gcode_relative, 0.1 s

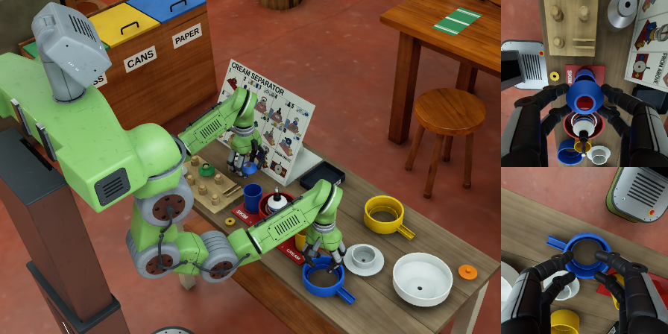R 453 -316 860, 0 0 -100, -39 92 0, 30, tips 19 -23 146, 18 23 147, -18 23 147, -18 -23 146. L 524 71 917, 0 1 -100, 100 1 0, 45, tips 19 31 146, 18 -30 146, -18 -27 146, -18 28 146. Base. Camera -311 -1011 2174, 45 58 -68, 74 -66 -7

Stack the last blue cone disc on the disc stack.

T1 G91 G1 X0.0 Y0.0 Z0.0 A0.0 B0.0 C0.0 S29.7
T2 G91 G1 X0.5 Y-23.9 Z5.7 A0.0 B0.0 C0.0 S30.3
